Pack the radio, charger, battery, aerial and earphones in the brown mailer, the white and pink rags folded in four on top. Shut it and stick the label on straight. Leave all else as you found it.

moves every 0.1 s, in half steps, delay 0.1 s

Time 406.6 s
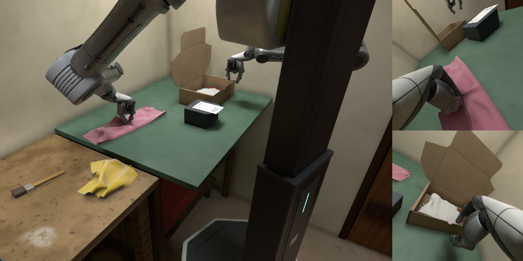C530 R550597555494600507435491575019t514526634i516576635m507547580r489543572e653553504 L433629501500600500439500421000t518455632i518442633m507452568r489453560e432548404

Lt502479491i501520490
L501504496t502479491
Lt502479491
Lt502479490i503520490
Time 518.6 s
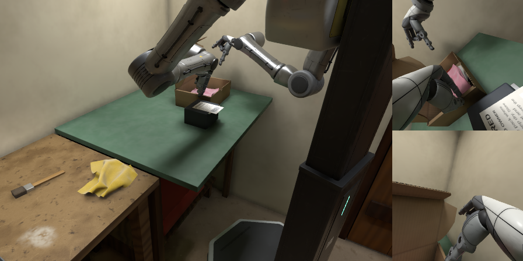C530 R532578595444577531478450584071t509490633i517608636m506547580r489543572e608577487 L511610537487599507453501412000t517459634i518441635m507452571r489454563e474554430

R497504509e503500511 Lt506477491e497496503
R499504507500502503500e499498510 Lt506477491
R496504507e497498509 Lt506477491
R496504507499502501500e496498510 Lt506477491
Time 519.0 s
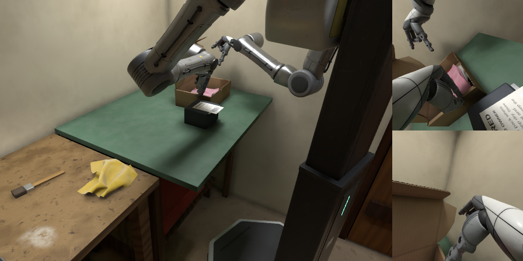C530 R531579597443576531480450584072t509490633i517608636m506547580r489544572e609577488 L511610537487599507453501412000t517459634i518441635m507452571r489454563e473553430

R497502509499504501500e496498510 Lt506477491
R497504509500504503500e497500509 Lt506477491
R497504509500502503500 Lt506477491
R499502507500502503500 Lt506477491
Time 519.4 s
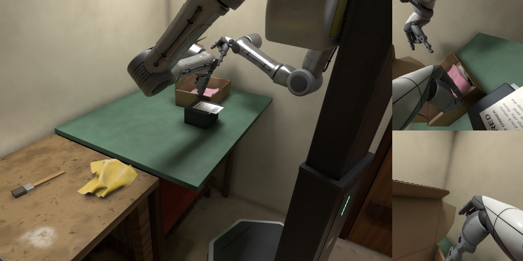C530 R530580599442575532482450585072t509490633i517608636m506547580r489544572e608577490 L511610537487599507453501412000t517459634i518441635m507452571r489454563e473553430

R499504507e499498510 Lt506477491
R496504507499502501500e503498514 Lt506477491
R497502509499502501500e499498513 Lt506477491
R497504509500502503500e496498510 Lt506477491
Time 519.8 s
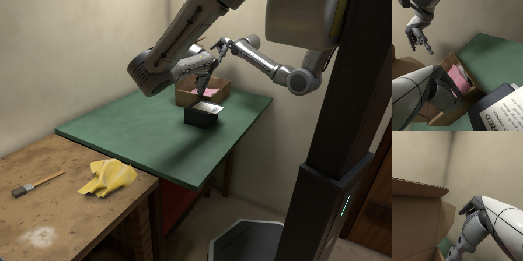C530 R529581601442575532484451585072t509490633i517608636m506547580r489544572e609576492 L511610537487599507453501412000t517459634i518441635m507452571r489454563e473553430

R497504509500502503500e496498510 Lt506477491
R497502509500502503500e496498510 Lt506477491
R499504507497502503500e496498510 Lt506477491
R499504507499502501500e496498510 Lt506477491
